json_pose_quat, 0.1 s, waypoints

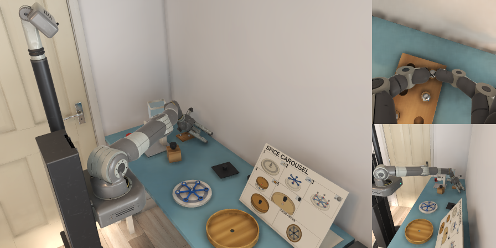R 769 540 17, 57 7 -82, 23 -97 8, 8, tips 0 -19 158, 30 125 157, 0 12 161, -30 123 158. Camera -187 -1023 1073, 44 76 -47, 85 -52 -5
{"arm": {"position": [0.769, 0.540, 0.017], "rotation": [0.002, 0.945, 0.123, 0.303], "gripper": 0.008, "thumb": [0.000, -0.019, 0.158], "index": [0.030, 0.125, 0.157], "middle": [0.000, 0.012, 0.161], "ring": [-0.030, 0.123, 0.158]}}

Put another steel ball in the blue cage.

{"arm": {"position": [0.769, 0.539, 0.018], "rotation": [0.003, 0.944, 0.123, 0.306], "gripper": 0.000, "thumb": [0.000, -0.017, 0.156], "index": [0.030, 0.118, 0.163], "middle": [0.000, 0.007, 0.157], "ring": [-0.030, 0.118, 0.163]}}
